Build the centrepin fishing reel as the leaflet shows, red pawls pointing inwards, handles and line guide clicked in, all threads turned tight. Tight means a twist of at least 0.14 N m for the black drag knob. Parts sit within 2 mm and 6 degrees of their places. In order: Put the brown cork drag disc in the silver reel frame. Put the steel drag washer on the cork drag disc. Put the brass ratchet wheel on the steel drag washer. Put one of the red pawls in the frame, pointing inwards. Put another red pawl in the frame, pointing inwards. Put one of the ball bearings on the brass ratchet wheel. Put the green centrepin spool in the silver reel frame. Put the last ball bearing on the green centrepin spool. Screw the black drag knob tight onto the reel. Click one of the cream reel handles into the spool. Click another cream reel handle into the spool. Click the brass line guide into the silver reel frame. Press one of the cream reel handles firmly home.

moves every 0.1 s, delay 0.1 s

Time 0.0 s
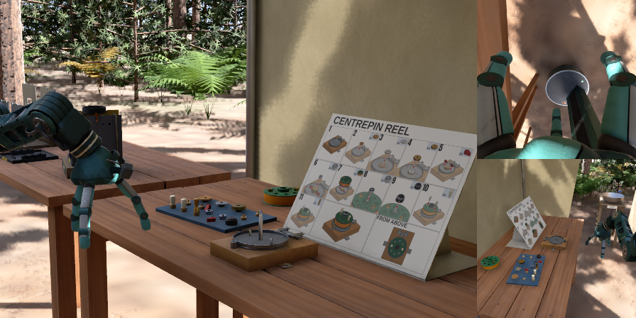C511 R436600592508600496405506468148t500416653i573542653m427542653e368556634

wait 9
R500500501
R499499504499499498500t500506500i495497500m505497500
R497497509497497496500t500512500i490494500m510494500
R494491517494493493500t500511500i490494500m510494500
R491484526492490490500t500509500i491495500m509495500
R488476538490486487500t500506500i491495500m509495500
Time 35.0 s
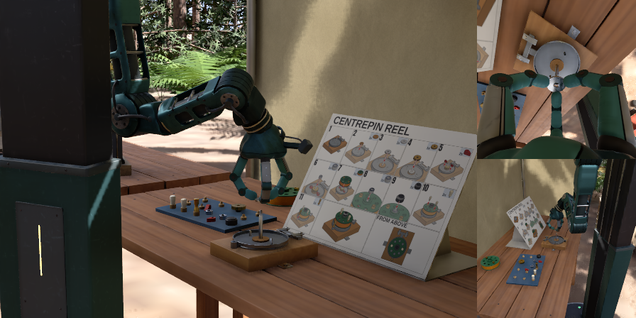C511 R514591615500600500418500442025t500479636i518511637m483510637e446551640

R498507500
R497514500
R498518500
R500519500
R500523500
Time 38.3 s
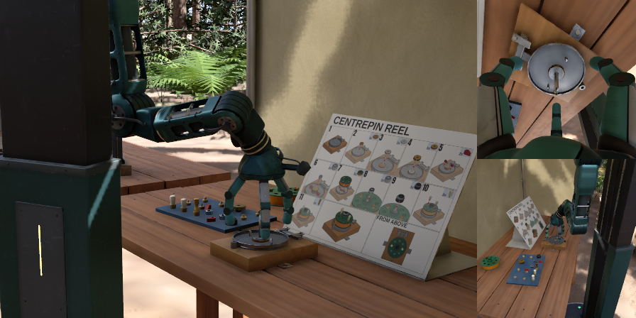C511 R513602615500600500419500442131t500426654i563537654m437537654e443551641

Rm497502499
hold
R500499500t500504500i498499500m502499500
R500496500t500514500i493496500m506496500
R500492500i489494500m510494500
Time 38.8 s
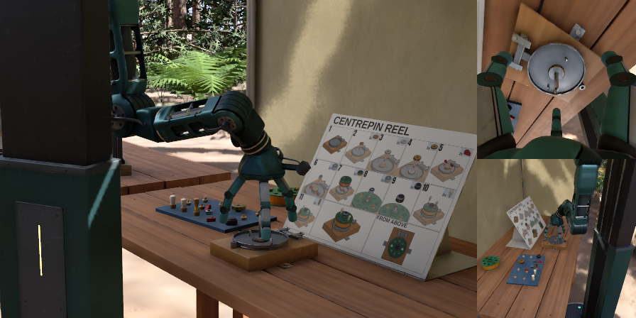C511 R513602615500600500419500442148t500417652i573542652m428542653e443551641

R500487501t500509500i490494500m509495500
R499484503500500499500t500505500i490494500m509495500
R498482511499499496500t500504500i490494500m509495500
R496482520499498494500t500504500i490494500m509495500
R494486532499496492500t500505500i490494500m509495500
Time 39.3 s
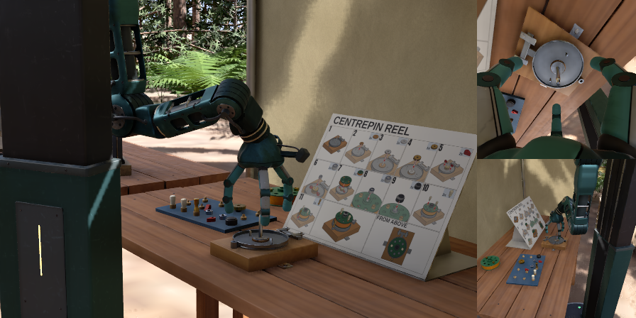C511 R513595617503600499419502442118t500432653i557533653m442534653e442551642

R492491542499495490500t500507500i490494500m509495500
R491496552500494490500t500508500i490494500m509495500
R490498559501493491500t500508500i490494500m510494500
R489500563502492493500t500508500i490494500m510494500
R490501564504492496500t500508500i490494500m510494500
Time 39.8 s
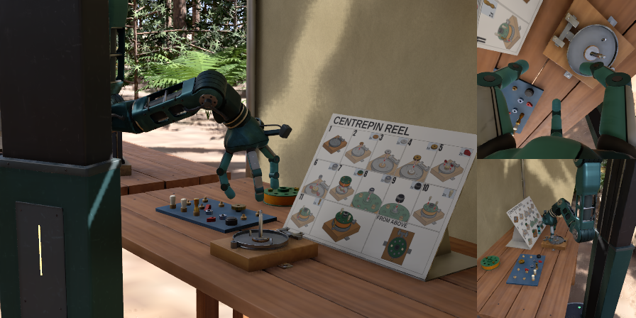C511 R509591641519598499426513434089t500442653i543525653m455526653e425551650

R491502565504492500500t500508500i496497500m510494500
R491505565503492504500t500510500i495497500m505497500
R492512563501492507500t500512500m505497500
R493519561499493509500t500505500i498499500m502499500
R494524554498494510500t500503499i493496498m508495498
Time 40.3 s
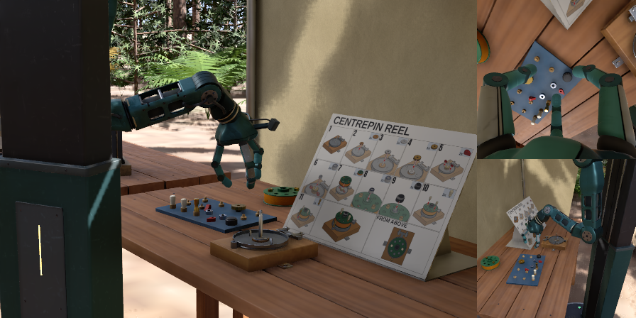C511 R505593675517598505436515425064t500457653i533519653m466519653e420550644

R495526545497495510500t500502500i499499500m501499500
R496526532497497508500t500504499i497498499m503498499
R497523521498498506500t500509499i493496498m507496498
R499515511t500503500i502501500m498501500
R500508504500499501500
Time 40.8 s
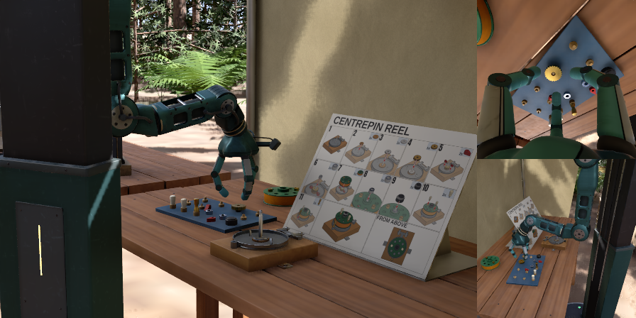C511 R502606696501600500441501419051t500463652i528516651m472516652e434552647

hold
hold
hold
hold
hold
R500505500t500505500i497498500m504498500
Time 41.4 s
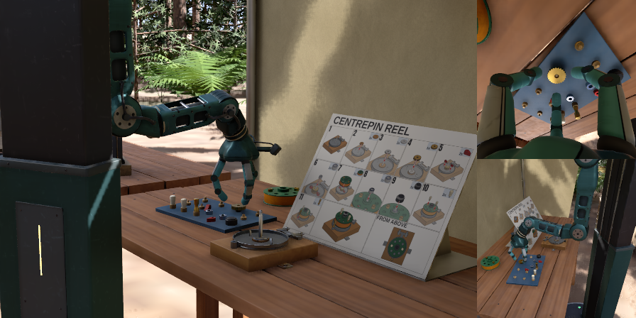C511 R502608697500600500442500419055t500464652i531518652m469518652e435552647

R501510500
R501512500t500505500m504498500
R501511500t500505500i497498500m504498500
R500508500t500505500i497498500m504498500
R500505500t500505500m504498500
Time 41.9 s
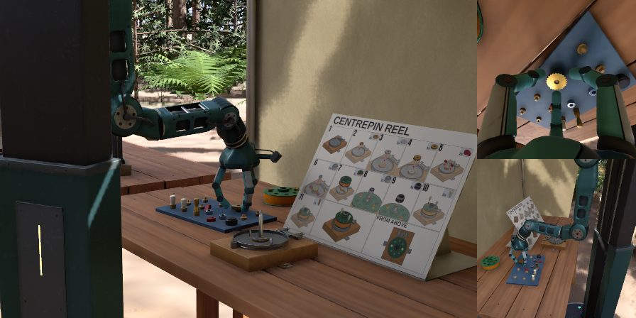C511 R502613697500600500442500419044t500471652i528516652m474515652e435552648

Rt500505500i497498500m504498500
Rt500505500i497498500m504498500
Rt500505500m504498500
Rt500499500i497498501m500500501
Rt500499500i497498501m499500500
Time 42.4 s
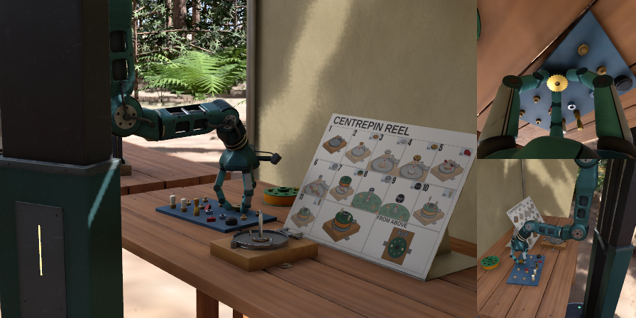C511 R502614697500600500442500419034t500477653i523514652m478513653e435552648

R500500500i496498501
R500499500i495497500
R500496500t500503499i496498498m505497498
R500489498t500507497i493496496m510494496
R501482494501501498500t500511496i489494494m514492494
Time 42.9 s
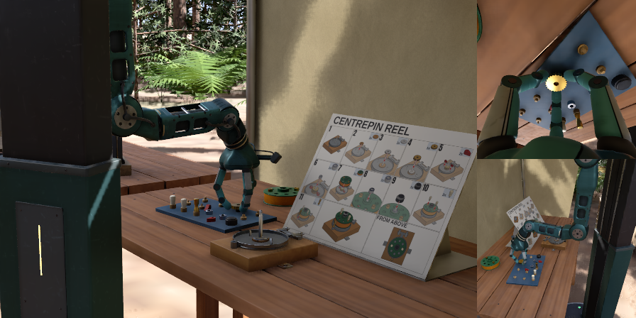C511 R502613696500600500442500419032t500476653i520512653m478513653e435552648

R502474484503502495500
R503467474504503493500t500511496i488493494m514492494
R504464463504504492500t500512495i487492493m515491493
R506465453503506491500t500513494i485491492m517490492
R508471444502507491500
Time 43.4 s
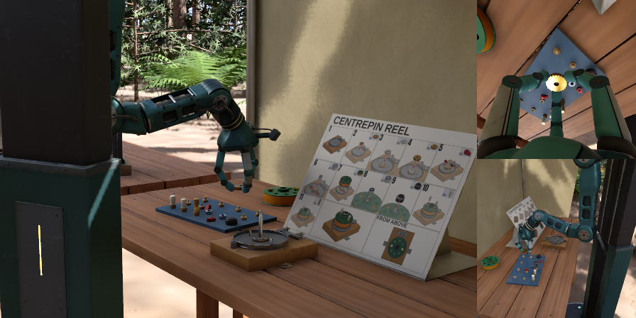C511 R504597683511599506438512422030t500478652i519511652m479512652e427551644

R509479438500507492500i486492493
R510488436498508494500
R510495436496508498500
R511498435496508502500
R512500435497508505500
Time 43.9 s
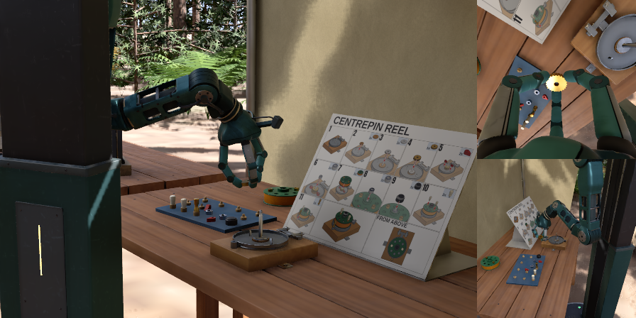C511 R508589651522598502429517431029t500478652i519511652m479512652e419550649

R512501438498507508500
R511501442499507510500
R509500451500506511500
R507500461500505511500
R505499474500503508500
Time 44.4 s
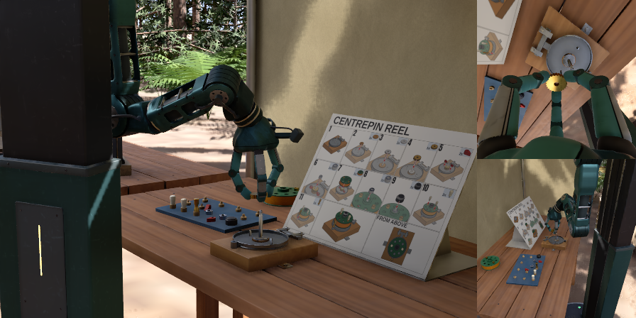C511 R513589621507600500420505440029t500478652i519511652m479512652e438551645

R503499485500502505500t500511496i489493495m514491494
R501499493500501503500t500509496i490494496m513492494
Ri491494496m512493494
Rm512493495
hold
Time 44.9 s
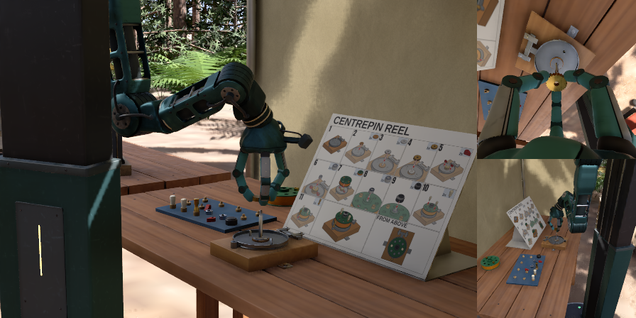C511 R513589615500600500418500442030t500478652i520511652m479512652e446550639

hold
hold
R500508500
R500516500
R499520500
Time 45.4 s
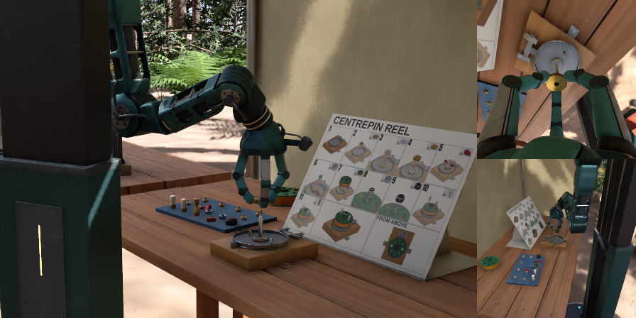C511 R513591615500600500418500442030t500478652i520511652m479512652e446550639

R499520500
R500523500
R500526500
R500526500t500510496i490494496m513492494
R500522500t500511496i489493495m515491493
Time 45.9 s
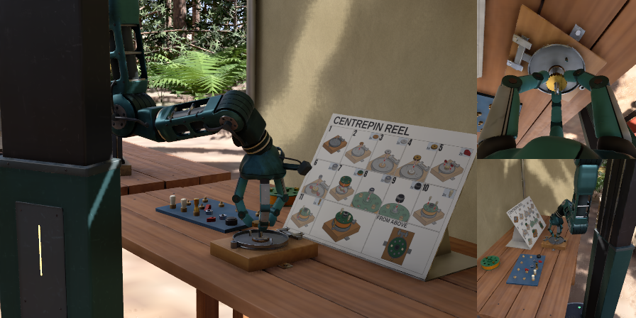C511 R513604615499600500418500442030t500478652i520511652m479512652e444551641

R500514500t500512495i487492494m516490492
Rt500511495i488493494m515491493
Rt500509496i491494496m512493495
Rt500510496i489493495m513492494
Rt500509497i491494496m512493495
Rt500510496i489493495m513492494
Rt500508496i491494496m511493495
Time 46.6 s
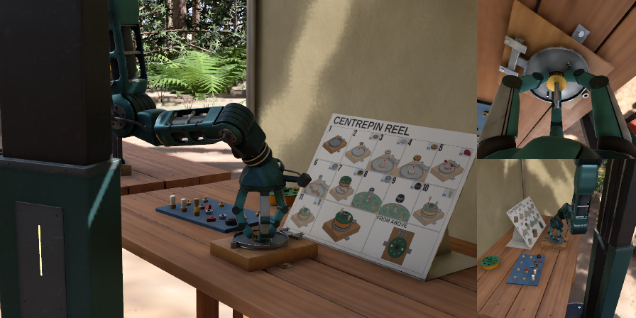C511 R513608615500600500418500442030t500478652i520511652m479512652e444551641

R500500500t500503499i497498499m504498499
R500498500t500499500i501500500m499500500
R500492500t500499500i501501500m499501500
R500484500t500498500i502501500m499501500
R500477500t500498500i502501500m498501500
R500474501t500494500i505503500m495503500
R499474503t500491500i507504500m493504500
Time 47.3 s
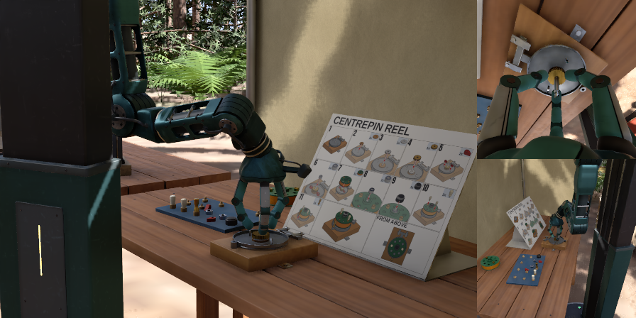C511 R513602615500600500418500442035t500475652i522513653m477513652e444551641

R498476506500499500500m495503500
R496482515501498500500i504502500
R494489525501496500500i502501500
R490495536500495500500
R487498545500494500500
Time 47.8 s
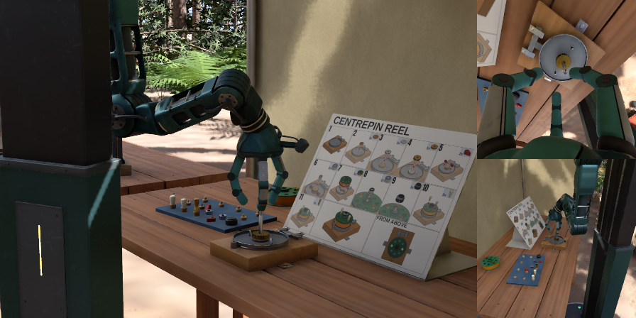C511 R512591621500600500420500440051t500466652i529517653m471517653e442551642

R485500555500492500500
R484500560500491500500
R483500563501491500500
R482500563501491500500
R482501563501491500500
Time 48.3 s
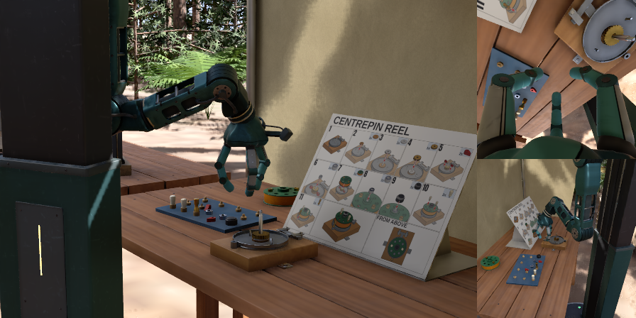C511 R504591650500600500430500429051t500466652i529517653m471517653e429551648

R483503563501491500500
R483508563501492500500
R484514561501492500500
R486521554501492500500
R488525546501493500500
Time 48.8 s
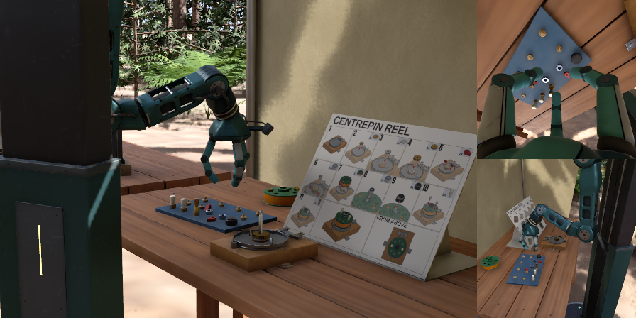C511 R495594683500600499442499419051t500466652i529517653m471517653e426551643

R491526535501495500500
R494523525501497500500
R497517514
R499511506
R500505501501500500500
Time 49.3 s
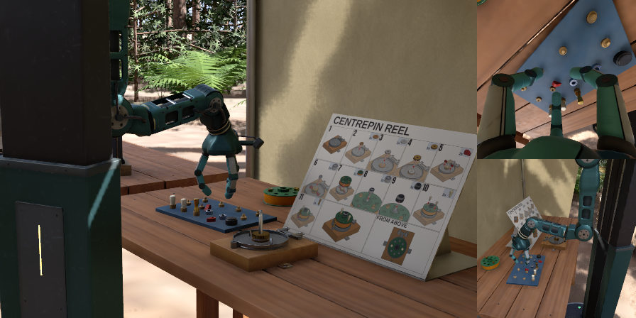C511 R491606700500600499449499414051t500466652i529517653m471517653e431551644

hold
R500500500
hold
hold
R501502500
R501504500
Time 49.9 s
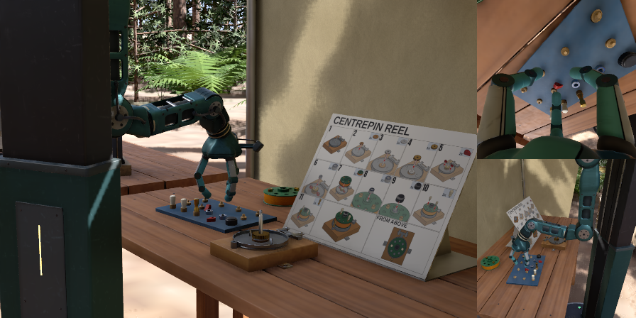C511 R491607701500600500449500414051t500466652i529517653m471517653e431551644

R501506500
R500508500
R500508500
R500507500
hold
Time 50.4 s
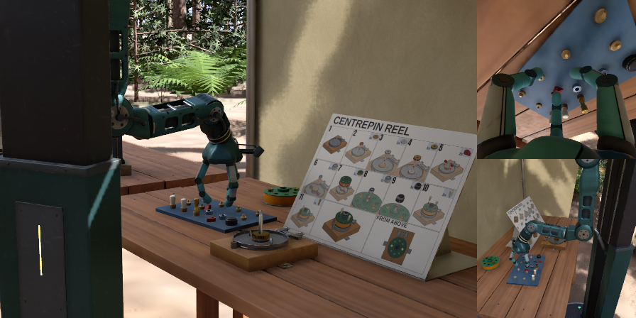C511 R491611701500600500449500414051t500466652i529517653m471517653e431551644

R500502500
R502501499
R504501498
R504501498m499501501
R504501498
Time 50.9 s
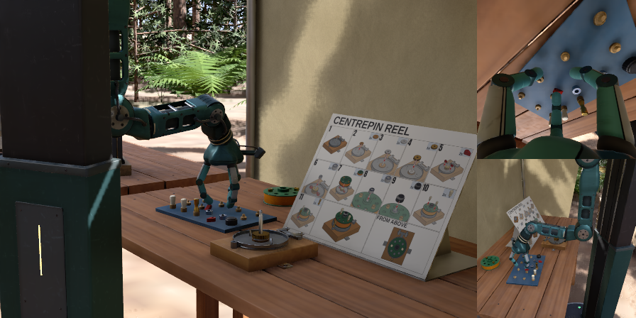C511 R492611700500600500449500414051t500466652i529517653m471517652e431552644

R504501498
R504501498
R504500498
R504500498
R504500498
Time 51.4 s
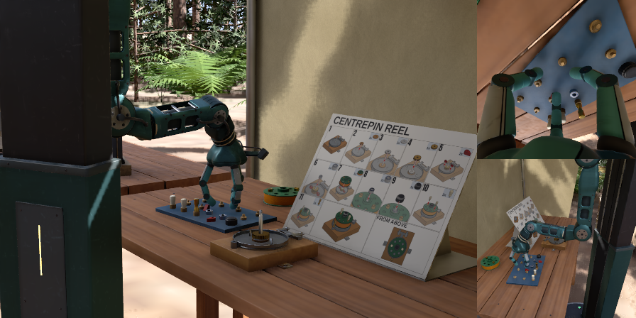C511 R494612699500600500449500414052t500466652i529517653m470517653e432552645

R505500498
R505500498
R504500498
R503500498
R503499498
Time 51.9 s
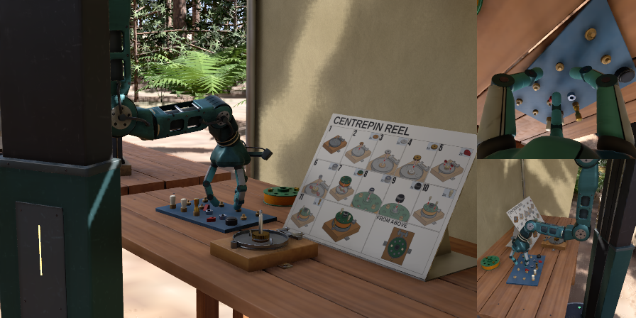C511 R496612698500600500449500414052t500466652i529517653m470517653e433552646

R503497499
R501494500
R500489500
R496485500
R478486503
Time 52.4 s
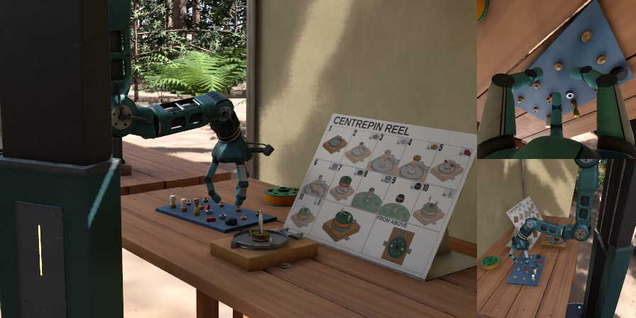C511 R497608697500600500449500414052t500466652i529517653m470517653e433552646

R462489506
R470493504
R488497502
hold
hold
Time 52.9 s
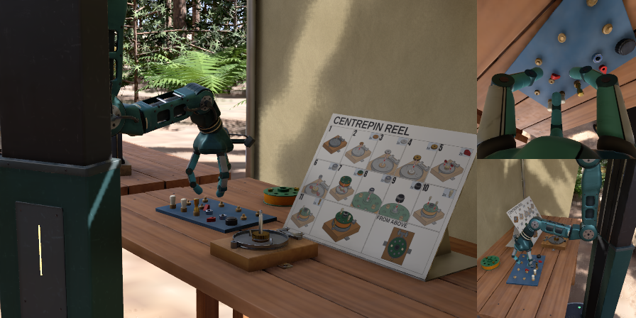C511 R486604699500600500449500414052t500466652i529517653m470517653e427551641

hold
hold
hold
hold
hold
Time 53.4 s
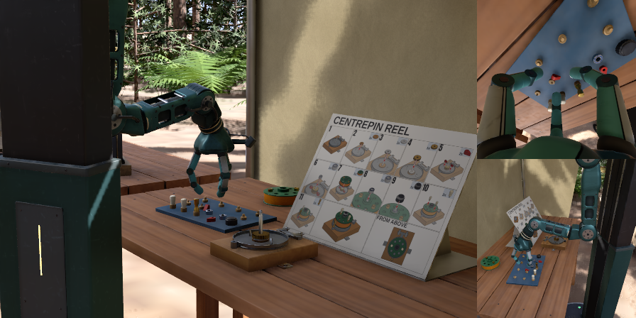C511 R486604699500600500449500414052t500466652i529517653m470517653e427551641

R503503501
R505506501
R506507502
R506508502
R506508502
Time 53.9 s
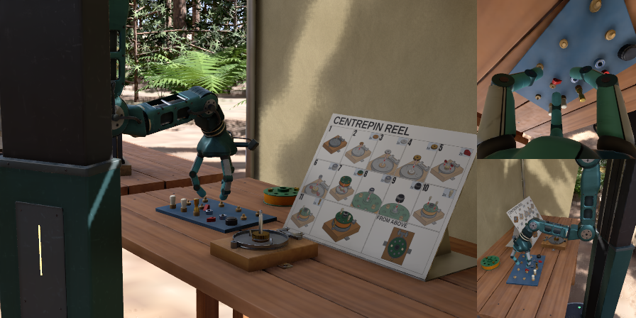C511 R488607700500600500449500414052t500466652i529517653m470517653e428551642

R506508502
hold
R501503500
R500502500
R500503500
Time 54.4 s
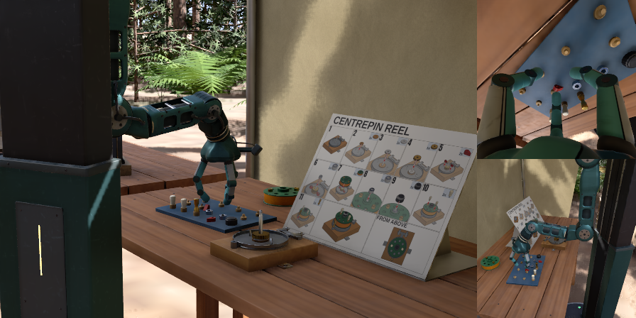C511 R490610701500600500449500414052t500466652i529517653m470517653e430551643

R500504500
R500506500
hold
R500502500
R501502499
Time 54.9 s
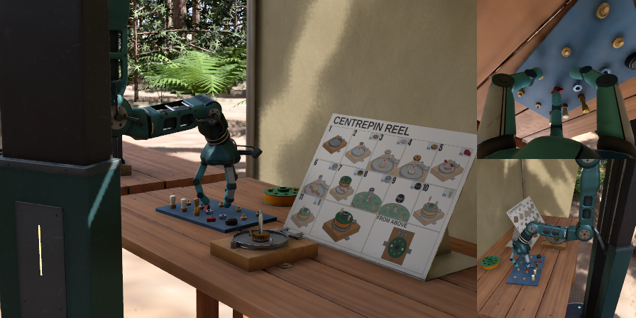C511 R490611701500600500449500414052t500466652i529517653m470517653e430551644

R503502499
R504502498
R504502498m501499500
R503502498
R503502498
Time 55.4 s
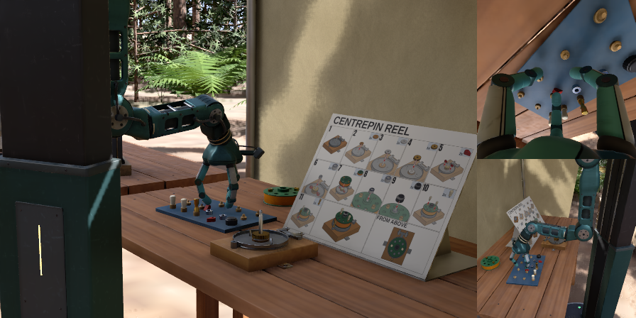C511 R491611700500600500449500414052t500466652i529517653m470517652e431551644

hold
hold
hold
Rm498501501
hold
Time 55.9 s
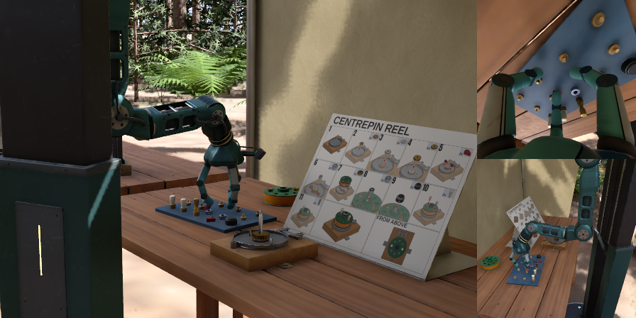C511 R492612700500600500449500414051t500466652i529517653m472516652e431552644

hold
hold
R501500500
R502501499m499501500
R503501499
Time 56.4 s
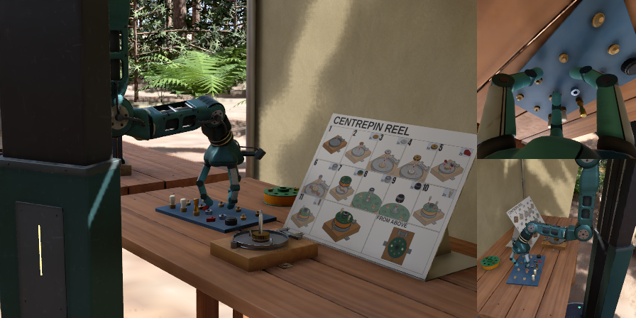C511 R492612700500600500449500414051t500466652i529517653m471517653e431552644

R503501499
R503501499
R503501499
R503500499m501500500
R503500499
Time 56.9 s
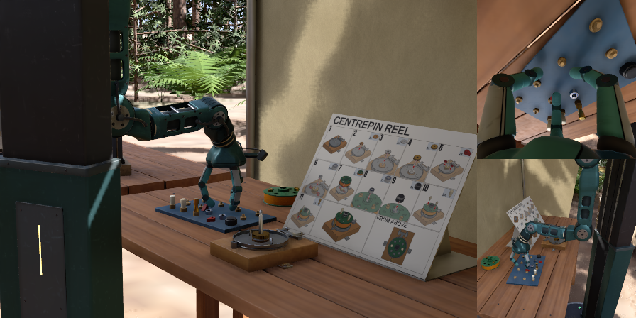C511 R494613699500600500449500414052t500466652i529517653m470517653e431552645

R503500499
R504499499
R504497499
R504495498
R502492499
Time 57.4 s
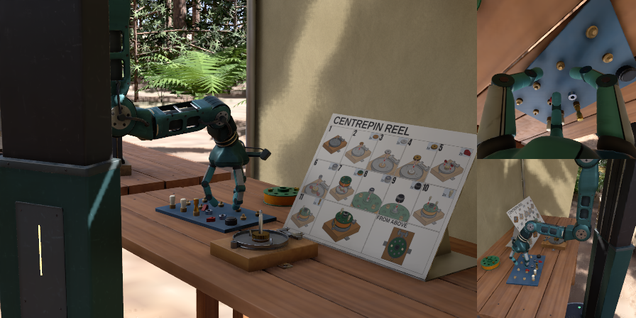C511 R496612698500600500449500414052t500466652i529517653m470517653e432552646

R499489500
R490488501
R480490502
R475495503
R477500502
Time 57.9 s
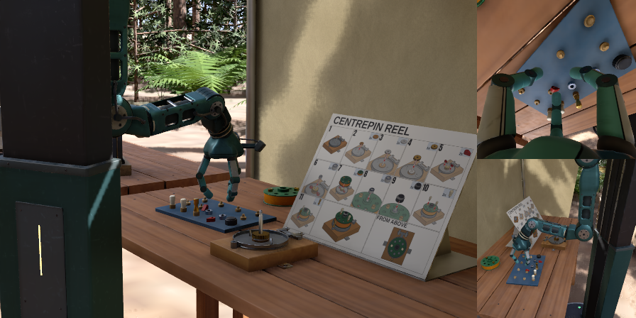C511 R491607699500600500449500414052t500466652i529517653m470517653e430551644

R486501501
hold
R500500501
hold
hold
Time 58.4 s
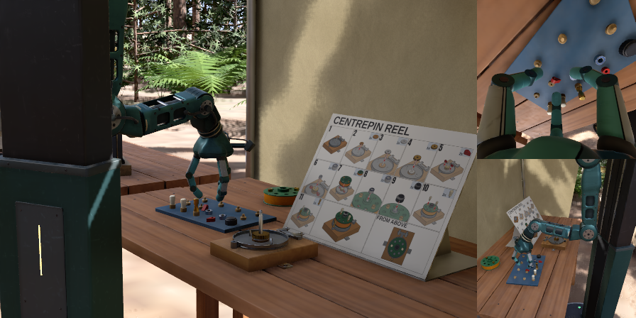C511 R486607699500600500449500414052t500466652i529517653m470517653e427551641

hold
R500500501500497500500
R500500502500494500500
R501500503500489500500
R501500505500483500500
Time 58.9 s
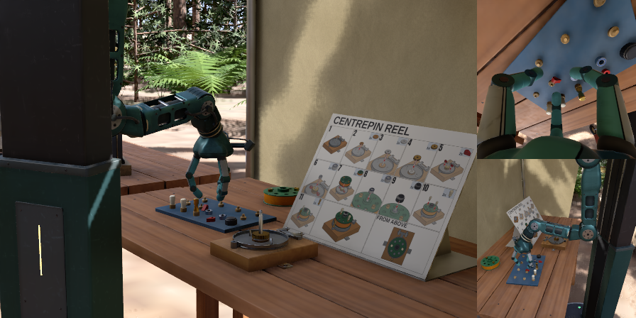C511 R486607700500600500454500411052t500466652i529517653m470517653e427551641

R500500506500477500500
R500500507500473500500
R500500509500469500500
R500500510500467501500
R501501509500468501500
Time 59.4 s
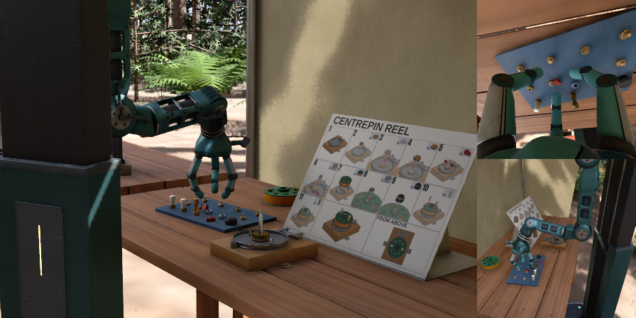C511 R486607704500600500500500400052t500466652i529517653m470517653e432552645

R501501508500470500500
R501502507500475500500
R500502506500481500500
R500503504500487500500
R500503502500492500500
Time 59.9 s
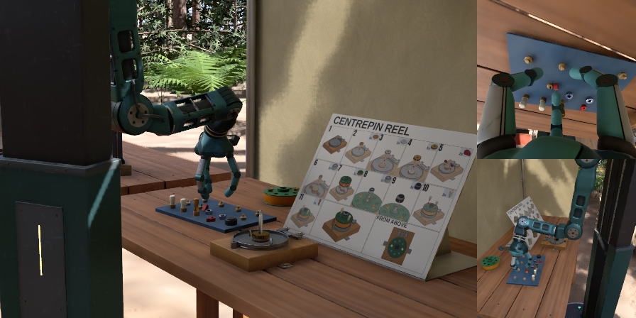C511 R486608708500600500544500410052t500466652i529517653m470517653e441551652

hold
hold
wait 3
R499501500
R498503499
R498506499
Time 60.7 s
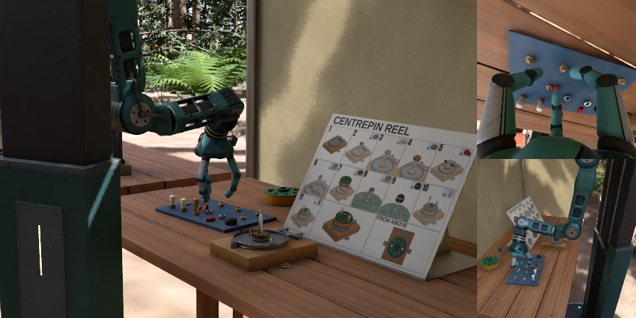C511 R486609708500600500548500412052t500466652i529517653m470517653e442551653

R499507500
R500506500
R501504500
R502502499
R503502498
